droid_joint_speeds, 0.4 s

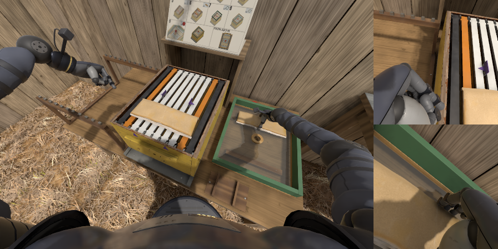R joints 51 44 -74 46 49 -31 46, 643 -478 25, 0 0 -100, 92 -39 0, 91, tips 15 -6 125, 21 101 126, 4 101 125, -13 101 122, -28 98 106. L joints 80 64 -74 82 108 -66 29, 579 311 360, -27 -59 -76, -95 4 30, 0, tips 21 -44 80, 18 -48 125, 6 -43 75, -10 -40 66, -22 -39 60. Torso joints 590. Base. Head 0 54. Camera 122 1 723, 58 0 -81, 0 -100 0

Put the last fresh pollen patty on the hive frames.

[0.01, 0.05, 0.01, 0.10, -0.03, -0.05, 0.04, 0.21, 0.000, 0.000, 0.000, 0.000, 0.000, 0.000, 0.000, 0.000, 0.000, 0.000, -0.002, 0.000, 0.000, 0.000, 0.000, 0.00, 0.01, 0.00, 0.01, 0.00, 0.00, 0.00, 1.00, 0.000, 0.000, 0.000, 0.000, 0.000, 0.000, 0.000, 0.000, 0.000, 0.000, 0.000, 0.000, 0.000, 0.000, 0.000, 0.000, 0.000, 0.000, 0.000, 0.00, 0.00]
